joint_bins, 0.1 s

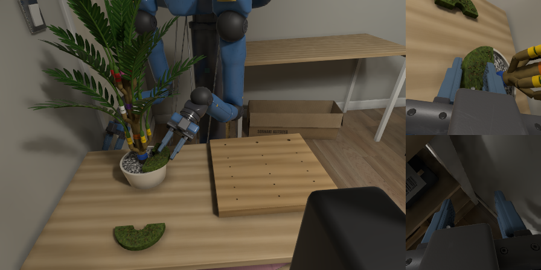R joints -7 -21 127 -7 -64 10, 449 -198 639, 68 -3 -74, -5 -100 0, 60. L joints 0 -9 139 6 -69 30, 521 197 805, 87 -9 -49, 19 -84 50, 33. Torso joints 438. Base. Camera 982 624 1264, -71 -45 -55, -50 86 -6

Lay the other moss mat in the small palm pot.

128 128 128 128 128 128 164 125 129 127 126 129 131 91 128 128 128 128
